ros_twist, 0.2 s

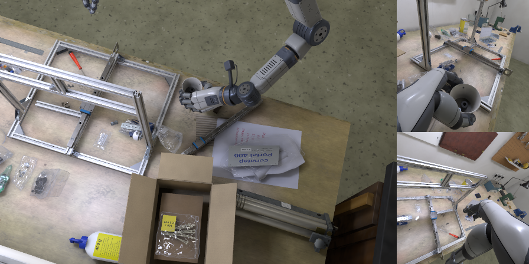R 443 9 448, 0 0 -100, 100 0 0, 96, tips 15 -12 123, 21 106 124, 4 106 125, -13 107 122, -28 104 102. L 293 180 108, 4 -74 -67, -100 -5 1, 56, tips 15 -10 125, 21 -82 125, 4 -81 126, -12 -76 122, -27 -78 109. Camera 594 728 1321, -19 -31 -93, -88 47 3

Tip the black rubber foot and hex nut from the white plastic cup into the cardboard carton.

right_twist: {linear: {x: 0.000, y: 0.000, z: 0.000}, angular: {x: 0.00, y: 0.00, z: 0.00}}
right_gripper: {position: 0.096}
right_thumb: {thumb_x: 0.000, thumb_y: 0.000, thumb_z: 0.000}
right_index: {index_x: 0.000, index_y: 0.000, index_z: 0.000}
right_middle: {middle_x: 0.000, middle_y: 0.000, middle_z: 0.000}
right_ring: {ring_x: 0.000, ring_y: 0.000, ring_z: 0.000}
right_little: {little_x: 0.000, little_y: 0.000, little_z: 0.000}
left_twist: {linear: {x: 0.008, y: 0.007, z: 0.026}, angular: {x: 0.00, y: 0.00, z: 0.04}}
left_gripper: {position: 0.041}
left_thumb: {thumb_x: 0.000, thumb_y: 0.000, thumb_z: 0.000}
left_index: {index_x: 0.000, index_y: 0.000, index_z: 0.000}
left_middle: {middle_x: 0.000, middle_y: 0.000, middle_z: 0.000}
left_ring: {ring_x: 0.000, ring_y: 0.000, ring_z: 0.000}
left_little: {little_x: 0.000, little_y: 0.000, little_z: 0.000}
